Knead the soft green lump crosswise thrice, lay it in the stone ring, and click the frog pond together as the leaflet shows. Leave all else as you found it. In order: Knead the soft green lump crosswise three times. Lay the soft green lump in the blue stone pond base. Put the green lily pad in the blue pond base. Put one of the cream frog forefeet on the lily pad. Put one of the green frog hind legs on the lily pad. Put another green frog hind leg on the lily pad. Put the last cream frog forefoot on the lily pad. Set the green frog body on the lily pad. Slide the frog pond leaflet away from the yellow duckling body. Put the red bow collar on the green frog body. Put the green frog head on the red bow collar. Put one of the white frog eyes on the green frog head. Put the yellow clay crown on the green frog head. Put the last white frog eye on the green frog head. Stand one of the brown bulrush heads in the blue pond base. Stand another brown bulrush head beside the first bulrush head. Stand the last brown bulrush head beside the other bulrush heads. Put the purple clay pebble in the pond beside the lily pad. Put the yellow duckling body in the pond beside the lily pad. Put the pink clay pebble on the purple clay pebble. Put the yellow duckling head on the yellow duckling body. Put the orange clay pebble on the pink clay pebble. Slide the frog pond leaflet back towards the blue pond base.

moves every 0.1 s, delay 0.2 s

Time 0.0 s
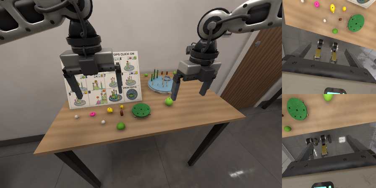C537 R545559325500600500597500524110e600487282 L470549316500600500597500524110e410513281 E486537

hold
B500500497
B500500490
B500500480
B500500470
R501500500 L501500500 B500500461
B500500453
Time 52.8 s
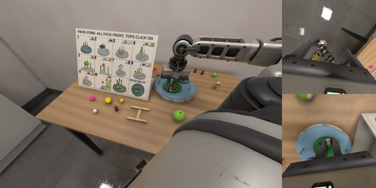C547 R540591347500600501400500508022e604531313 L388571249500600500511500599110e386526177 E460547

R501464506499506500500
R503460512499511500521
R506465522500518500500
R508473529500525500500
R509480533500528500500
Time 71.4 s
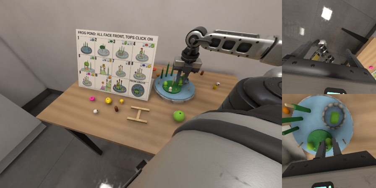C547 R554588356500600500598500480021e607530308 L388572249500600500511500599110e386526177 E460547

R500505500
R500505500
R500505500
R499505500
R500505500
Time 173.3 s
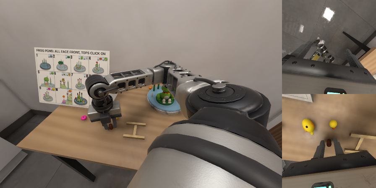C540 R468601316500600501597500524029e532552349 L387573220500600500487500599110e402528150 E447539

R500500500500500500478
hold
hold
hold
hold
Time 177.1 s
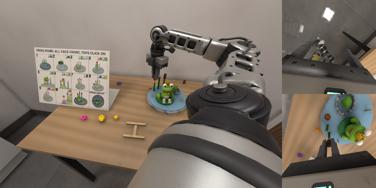C540 R522574377501600501560500420014e580530335 L387573220500600500487500599110e402528150 E447539

R500507500
R500509500
R499510500
R499506500
R499505500
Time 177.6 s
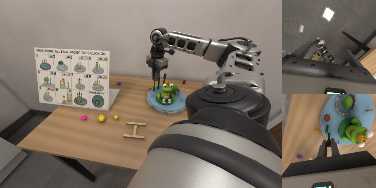C540 R522577377501600501560500420014e580529335 L387573220500600500487500599110e402528150 E447539

R499505500
R499505500
hold
R498503500500500500500
R498502500
R498501500
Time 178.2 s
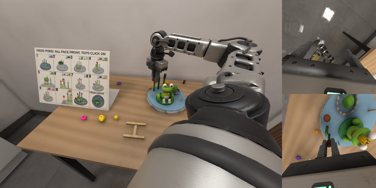C540 R522579377501600501560500420014e580529335 L387573220500600500487500599110e402528151 E447539

hold
hold
R500500500
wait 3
R499500500500500500515
R499500500500500500507
hold
hold
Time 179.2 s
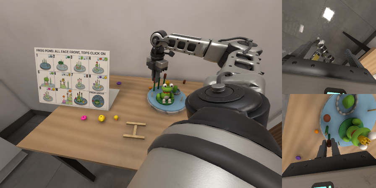C540 R522579377501600501560500420020e580529335 L387573220500600500487500599110e402528150 E447539

R501497500
R500488500
R503479502500498500500
R511473506500494500500
R522474511500490500514
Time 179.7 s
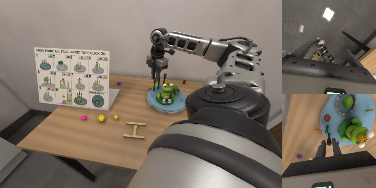C540 R523574377501600501561500421021e580529335 L387573220500600500487500599110e402528150 E447539

R532483516499485500500
R539494520499481500500
R542502521500480500500
R541507521500480499500
R540513520500480499500
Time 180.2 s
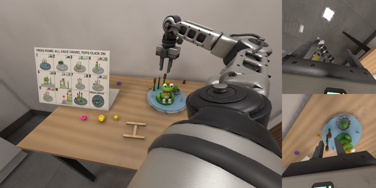C540 R540567386500600500581500441035e584527331 L387573220500600500487500599110e402528150 E447539

R540519520500481500500
R540523521501483500500
R541524522501487500500
R543525522500493500500
R542525521
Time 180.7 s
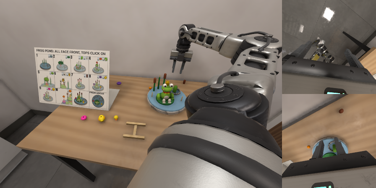C540 R562577398500600500595500470035e586525329 L387573220500600500487500599110e402528150 E447539

R535523519501499499500
R526520515
R518516510
R511511506
R504505503
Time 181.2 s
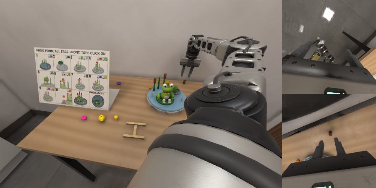C540 R580588406500600501596500473035e581529334 L387573220500600500487500599110e402528150 E447539

hold
hold
hold
hold
R500505500499500500494
R500510501
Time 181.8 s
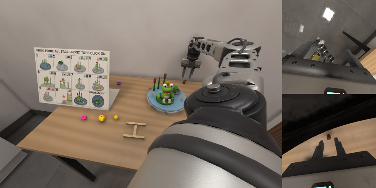C540 R581590407501600501596500473035e580530335 L387573220500600500487500599110e402528150 E447539

R500516501
R501518500
R500516500500500501500
R499514501
R499510500
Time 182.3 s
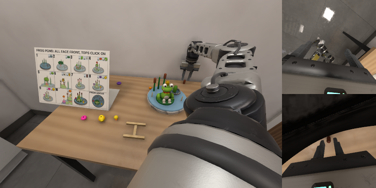C540 R581597407500600500596500473029e579531336 L387573220500600500487500599110e402528150 E447539

R500506500
R501503500
hold
hold
R500500500500500500478
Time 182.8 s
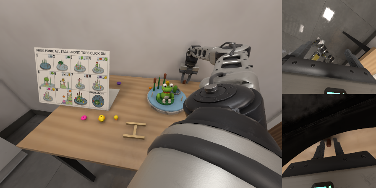C540 R581601408500600500596500473029e578532337 L387573220500600500487500599110e402528150 E447539

hold
hold
hold
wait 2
R500489500
R498477499
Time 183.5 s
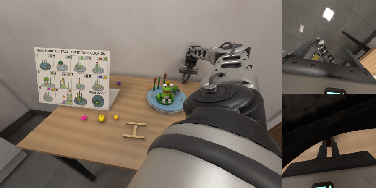C540 R581601408500600500596500473014e578532337 L387573220500600500487500599110e402528150 E447539

R493466496
R485461492e512494491
R471462486
R459467480500499500500
R454470477499495500500
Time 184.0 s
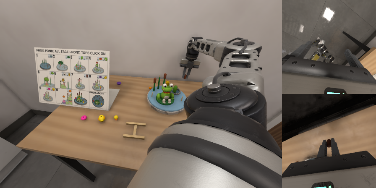C540 R576585405500600500596500472014e583529332 L387573220500600500487500599110e402528150 E447539

R453471477499490500500
R455473478499485500500
R456475479499482501500
R456478479499481501500
R456483479499480500500
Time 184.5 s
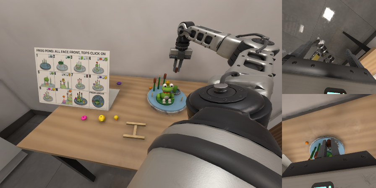C540 R552569393501600500599499490014e585527331 L387573220500600500487500599110e402528150 E447539

R461491481499482500500
R468500485499486501500
R478506489500490501500
R486510493500494500500
R494507497500497500500
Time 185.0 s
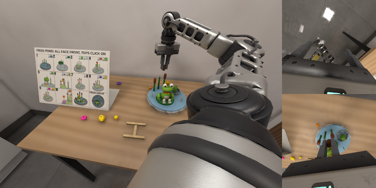C540 R531564383500600500598500521014e580529335 L387573220500600500487500599110e402528150 E447539

hold
R500500500
hold
hold
R501502500
R502504499
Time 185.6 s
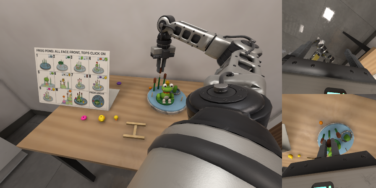C540 R529566382500600500597500525014e580529335 L387573220500600500487500599110e402528150 E447539

R501505499499500500500
R500505500
R499505500
R500505500
R500505500
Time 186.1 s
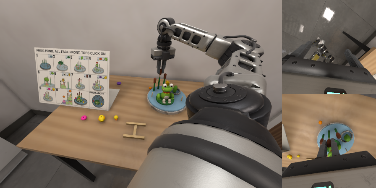C540 R529568382500600499597500525014e581529334 L387573220500600500487500599110e402528150 E447539

R500505500
R500506500
R500506499
R500505499
R500506499
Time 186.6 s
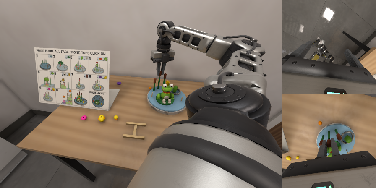C540 R529571382500600499597500525014e581528334 L387573220500600500487500599110e402528150 E447539

R500506499
R500505499
R500504499
hold
R500502499
R500500499
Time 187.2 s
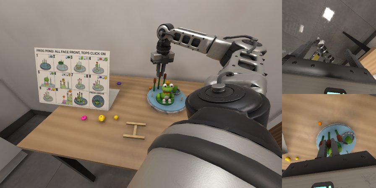C540 R529573382500600500597500525014e581528334 L387573220500600500487500599110e402528150 E447539

hold
hold
R500500499500500500514
R500500499500500500507
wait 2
R500494500
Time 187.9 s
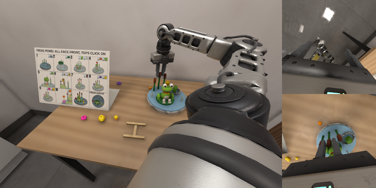C540 R529573382500600500597500525021e582528334 L387573220500600500487500599110e402528150 E447539

R500484500
R496475502500503501500
R489471505500509501500
R478479508499516501533
R468493511499523502500
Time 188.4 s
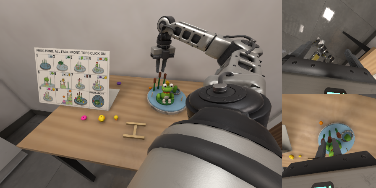C540 R527563383499600500598501519021e578530337 L387573220500600500487500599110e402528150 E447539

R462503514499527503500
R461507514499529503500
R461508514498529503500
R461508515498528504500e468505513
R461508515498528504500
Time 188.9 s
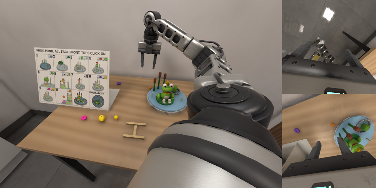C540 R507563390494600498595506470054e560537347 L387573220500600500487500599110e402528150 E447539

R462507514498529503500
R461509514497529503500
R461511514497528503500
R463515514497527503500
R464522514497526503500
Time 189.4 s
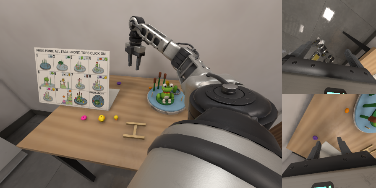C540 R486568398487599498565507425054e541539351 L387573220500600500487500599110e402528150 E447539

R465527513497525503500
R466530513496525503500
R469529512496523502500
R474525510497519502500
R481520508498514502500
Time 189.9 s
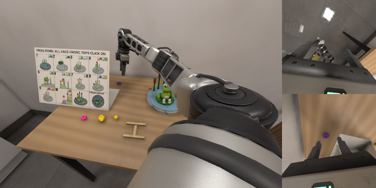C540 R467582405481598497523502403054e521541350 L387573220500600500487500599110e402528150 E447539

R487516506499510501500
R492510503500506501500
R497504501
R500501501
hold
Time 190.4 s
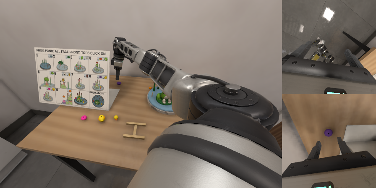C540 R461589407479598498506500400054e513541348 L387573220500600500487500599110e402528150 E447539

hold
R500500500500507499494
R501500499500515499500
R502502499500521500500
R503506499500523500500
R502515499500516500500
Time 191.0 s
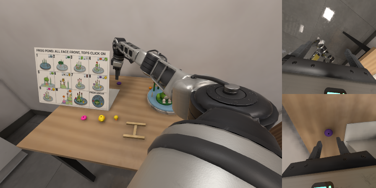C540 R461589407480598502492500400048e517544349 L387573220500600500487500599110e402528150 E447539

R500524500
R500524500500501500500
R500520500
R501514500
R500509500
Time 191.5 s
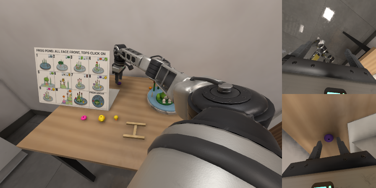C540 R462599407480598506473500404048e519549349 L387573220500600500487500599110e402528150 E447539

R500504500
R500501500500500500474
hold
hold
hold
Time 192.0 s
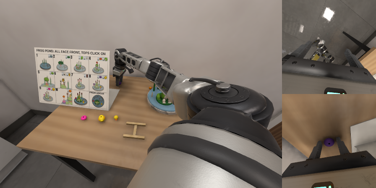C540 R462602407480598505473500404033e519550349 L387573220500600500487500599110e402528150 E447539

hold
hold
R500490500
R501479500500501500500
R505471499499505500500
R511469498498510499500
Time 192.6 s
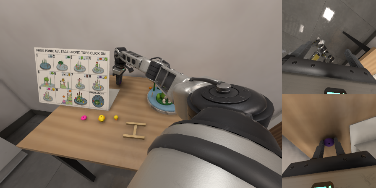C540 R462598407480598506472500404032e520548349 L387573220500600500487500599110e402528150 E447539

R520477496496518498500
R527487493495526497500
R530495492495529497500
R530497491496530497500
R529497489496530497500
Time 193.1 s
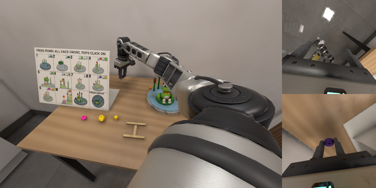C540 R473588404486599506439496421032e531546351 L387573220500600500487500599110e402528150 E447539

R528496488496530497500
R527497487497531497500
R526497486498531497500
R525497485498531497500
R525496484498531497500
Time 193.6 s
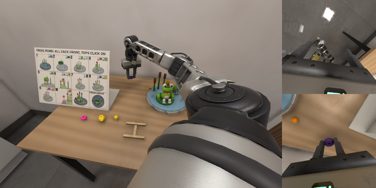C540 R488586397495600506405497468032e546546350 L387573220500600500487500599110e402528150 E447539

R524496483499531497500
R523497482500531497500
R521497480500531497500
R520496479501531497500
R520496479501531497500
